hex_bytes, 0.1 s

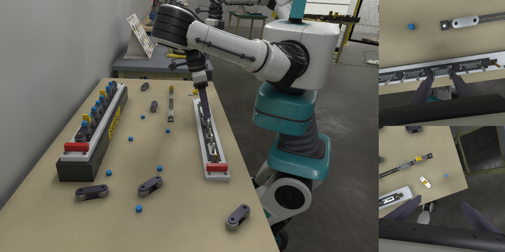R 126 292 1336, 0 100 0, 44 0 90, 128. L 86 418 930, 26 96 1, -5 0 100, 58. Base. Camera 479, 2 46 89, 100 -5 0

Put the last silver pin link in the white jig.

8008008008008008000007FE7FF7FB810801808A46800800800
